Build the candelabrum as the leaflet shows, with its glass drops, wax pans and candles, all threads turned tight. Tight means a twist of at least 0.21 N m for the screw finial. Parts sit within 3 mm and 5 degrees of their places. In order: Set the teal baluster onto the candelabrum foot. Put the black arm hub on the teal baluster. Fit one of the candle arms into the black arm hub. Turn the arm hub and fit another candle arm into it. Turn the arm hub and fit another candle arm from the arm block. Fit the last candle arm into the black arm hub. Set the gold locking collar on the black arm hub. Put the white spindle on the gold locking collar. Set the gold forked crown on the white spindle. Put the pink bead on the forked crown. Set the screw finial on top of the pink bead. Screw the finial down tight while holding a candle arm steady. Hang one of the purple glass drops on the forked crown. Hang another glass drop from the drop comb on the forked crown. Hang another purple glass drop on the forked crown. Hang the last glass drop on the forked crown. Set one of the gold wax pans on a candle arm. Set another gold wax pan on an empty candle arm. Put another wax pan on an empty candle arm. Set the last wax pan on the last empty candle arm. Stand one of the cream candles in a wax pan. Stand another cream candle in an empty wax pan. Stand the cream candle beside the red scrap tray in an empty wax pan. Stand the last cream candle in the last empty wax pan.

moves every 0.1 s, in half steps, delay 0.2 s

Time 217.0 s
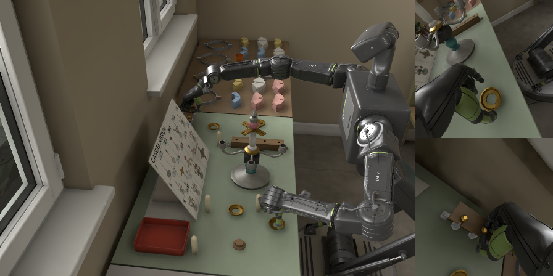C535 R480754664500600500401500514005t517532607i518561608m506544574r490540566l478539559e580697665 L559768511516599501503501400047t515496624i515411625m506456574r490460566l479461560e611706446

Rt501504497i501495497m500500498r500500498l501500498
Rt502509495i502492495m500500497r500500497
Rt502510495m500500497r500500497l501500497
R503496499t501510496i502491496m500500497r500500497
Ri501490496m500500497r500500497l501500498
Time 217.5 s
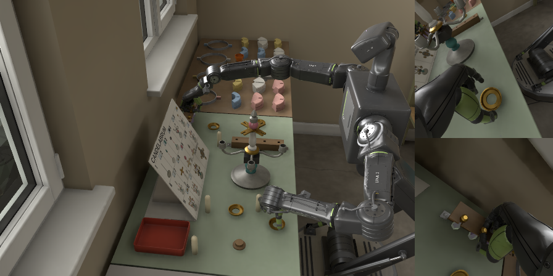C535 R480755665500600500401500514003t518533605i519558607m506544572r490540564l479539557e580697665 L559768511516599501503501400047t515496624i515411625m506456574r490460566l479461560e611706446

R504494500m500500497r500500497l500500498
R507492499m500500497r500500497l500500498
R513492500
R523494498m500500497r500501497l500501498
R536494496e524474541
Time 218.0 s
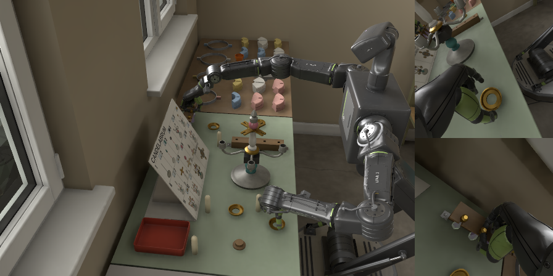C535 R480754664500600500401500514003t517533606i518558608m506544568r490540560l479539554e581696666 L559768511516599501503501400047t515496624i515411625m506456574r490460566l479461560e611706446

R544492493500498500500i502490494m500500497l500501498
R537482480498488499500
R525470459498476499500m500501498r499501499l500501499
R524454436500464500500
R528444422500456500500
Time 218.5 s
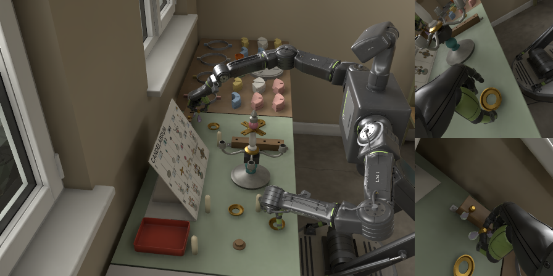C535 R489751661500600500400500508003t517534606i518558608m506544564r491541557l478541552e587691676 L560768511516599501503501400047t515496624i515411625m506456574r490460566l479461560e611706446

R532436415500450500500r500502499
R533436413498448499500e500476496
R533438413498450499500
R531438412500450500500
R532440411500448500500
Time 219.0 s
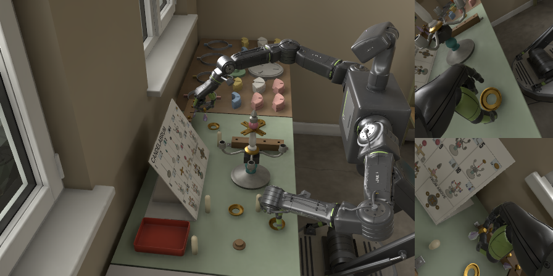C535 R497736639500600500406500465003t518534606i518558608m506545563r490543556l478541551e589685678 L560768511516599501503501400047t515496624i515411625m506456574r490460566l479461560e611706446

R533446409498448499500
R533454407498448499500
R535460404501448498500e475490456
R536466402500448500500e472490450
R536470402498448499500e471494443
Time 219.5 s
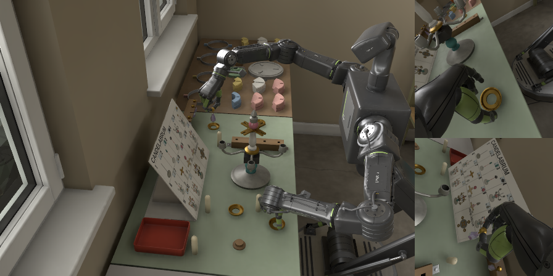C535 R505722613500600500434500425003t518534606i518558608m506545563r490543556l478541551e586682672 L559768511516599501503501400047t515496624i515411625m506456574r490460566l479461560e611707446

R537482400498448499500
R538486398500450500500
R538492398500450500500
R538492398498450499500
R536496397498450499500e482502403
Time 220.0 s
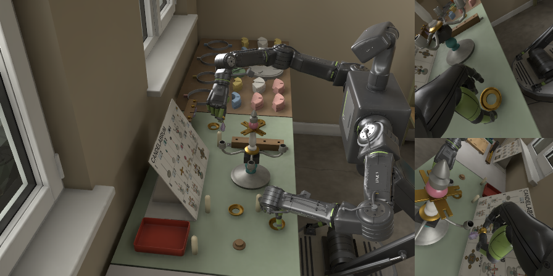C535 R515716586500600500477500403003t518534606i518558608m506545563r490543556l478541551e578681656 L559768511516599501503501400047t515496624i515411625m506456574r490460566l479461560e611706446

R537498404500452500500
R544500435500462500500
R546504472500476500500
R534504499499488502500
R520502510
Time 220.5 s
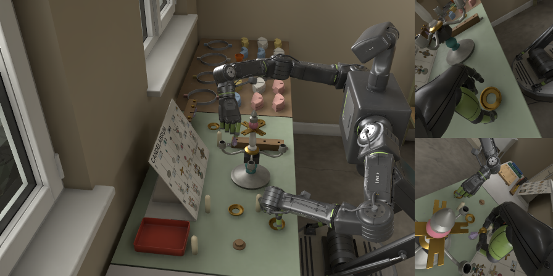C535 R525717562501600500518500402003t518534606i518558608m506545563r490543556l478541551e573682634 L559768510516599501503501400047t515496624i515411625m506456574r490460566l479461560e611706446

R510500507
hold
hold
hold
R507496508
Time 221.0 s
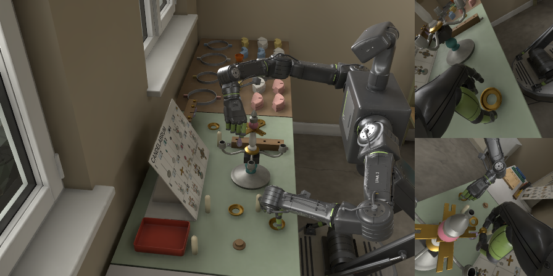C535 R529717563500600500521500402003t518534606i518558608m506545563r490543556l478541551e573683637 L559768511516599501503501400047t515496624i515411625m506456574r490460566l479461560e611706446

R513496513
R513496513
R512498511
R512498508
R512498508
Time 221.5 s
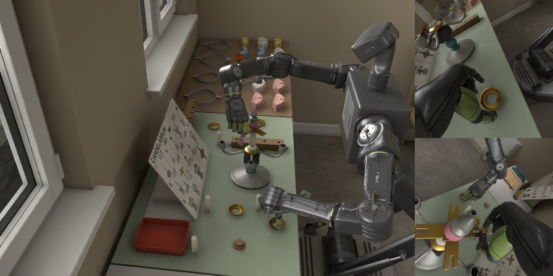C535 R531717565500600500521500402003t518534606i518558608m506545563r490543556l478541551e574684640 L560768511516599501503501400047t515496624i515411625m506456574r490460566l479461560e611706446

R512498511
R514500512
R512500511e503498513
R509500509e503492508
R504500504e500494500
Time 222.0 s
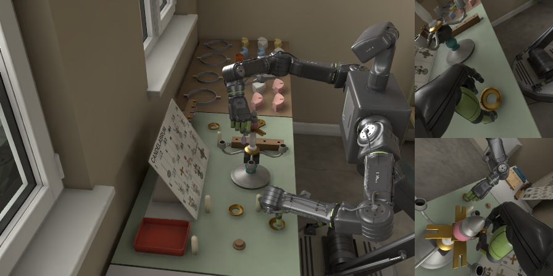C535 R534717567500600500521500402003t518534606i518558608m506545563r490543556l478541551e574684645 L559768511516599501503501400047t515496624i515411625m506456574r490460566l479461560e611706446

R504500502e497504496
R504500502e497504496
hold
hold
hold
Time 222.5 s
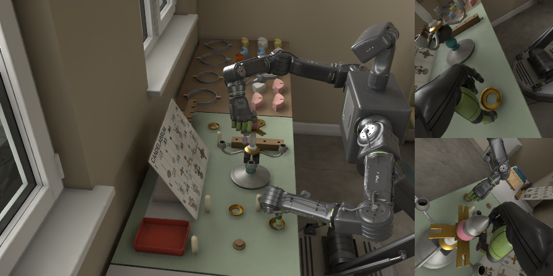C535 R534718568500600500521500402003t518534606i518558608m506545563r490543556l478541551e575684646 L559768511516599501504501400047t515496624i515411625m506456574r490460566l479461560e611706446

Rt500505498i501494497
R504496502t499500500i500499500
Rt500498500i500502500
R502494501t500495500i499504500
R495480497t500492500i499508499m500499503r500499502l500499501
R486466497500506500500i499508500m500499507r500497503l500499504
R470480523498526499500t500498500i499504500m500498507r500499505l500499503
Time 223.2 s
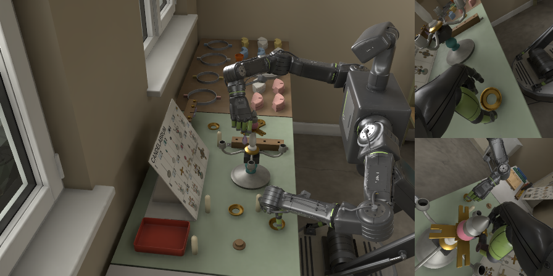C535 R534718568500600500521500402007t517531606i518560608m506545563r490543556l478541551e575683646 L559768511516599501503501400047t515496624i515411625m506456574r490460566l479461560e611706446

R458506557497546496500i500501500m500500506r500499503l501499505
R453522579496556496500m500500505r500501505l501499504e517508569
R454526582495558497500t500501500r500499505l501499504e522506572
R455528580495558497500e525504566
R457528577495558497500r500500502
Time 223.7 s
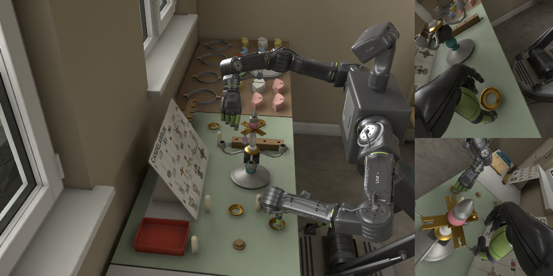C535 R525716577502600498492498400014t517526606i517567608m506543572r490541561l479540557e577683653 L559768511516599501504501400047t515496624i515411625m506456574r490460566l479461560e611706446

R455528576496558498500r500500501l500500501
R456528579496556498500
R456528579495556497500
R456528579495558497500
R456528579496558498500e514490521
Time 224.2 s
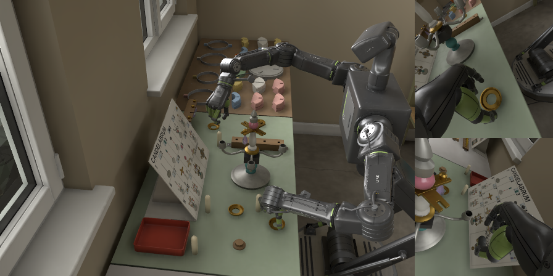C535 R512724598503600492441495419013t517527606i517567607m506543574r490540566l479539560e583684669 L560768511516599501503501400047t515496624i515411625m506456574r490460566l479461560e611706446

R456526579496558498500
R456526579495558497500
R456528579495558497500
R456528579497558496500
R456528579497558496500
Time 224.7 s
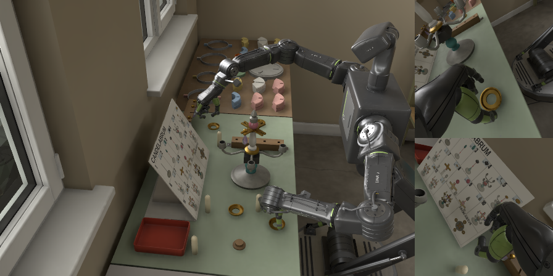C535 R500732616500599487410495457013t517527606i517567607m506543574r490540566l479539560e587683674 L560768511516599501503501400047t515496624i515411625m506456574r490460566l479461560e611706446

R455528576496558498500
R457528577496558498500e482502473
R457528577495558497500
R459526573496556498500
R470534554499542497500
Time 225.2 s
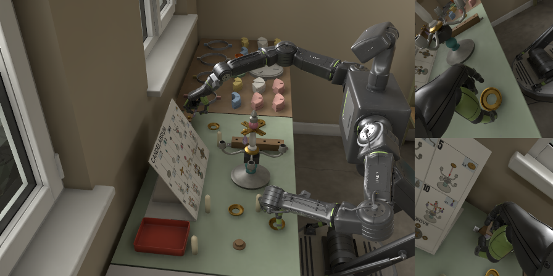C535 R487740637496599484401498510013t517527606i517567607m506543574r490540566l479539560e584685671 L559768511516599501503501400047t515496624i515411625m506456574r490460566l479461560e611706446

R482534531498526499500
R495524515
hold
hold
hold
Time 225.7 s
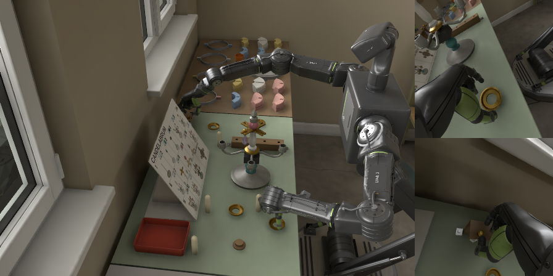C535 R478750652492598484412501547013t517527606i517567607m506543574r490540566l479539560e580690663 L559768511516599501503501400047t515496624i515411625m506456574r490460566l479461560e611706446

R502512501500502500500
R500524500
R500524500
R502514501
R504506502
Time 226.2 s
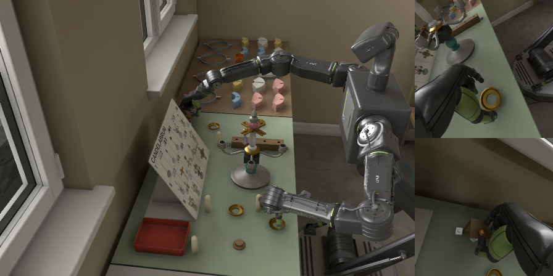C535 R478752652492598484412501547013t517527606i517567607m506543574r490540566l479539560e579692663 L560768511516599501503501400047t515496624i515411625m506456574r490460566l479461560e611706446

hold
hold
hold
Rt500505500i500495500
R504500502
hold
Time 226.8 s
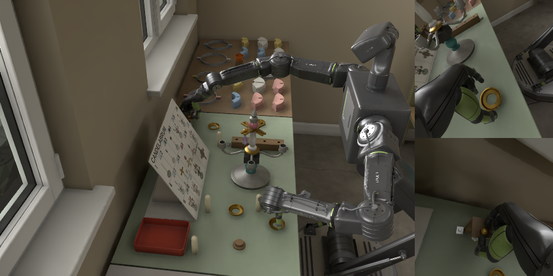C535 R478755652492598484412501547013t517527606i517567607m506543574r490540566l479539560e579693662 L559768511516599501503501400047t515496624i515411625m506456574r490460566l479461560e611706446

Ri500495500
Rt500501500
Rt500502500i500495500
Rt500499500i500499500
Rt501503498i501497498m500500499r500500499l500500499
